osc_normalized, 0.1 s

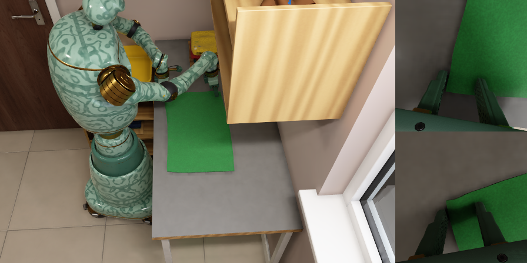R 561 -16 820, 17 -12 -98, -32 -94 5, 39. L 322 64 819, 8 -9 -99, -32 -95 6, 39. Base. Camera -31 -1242 2193, 23 58 -78, 93 -37 0

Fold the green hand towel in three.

[-0.003, -0.005, -0.002, 0.000, 0.000, 0.000, 0.30, 0.005, -0.001, -0.002, 0.000, 0.000, 0.000, 0.29, 0.000, 0.000, 0.000]
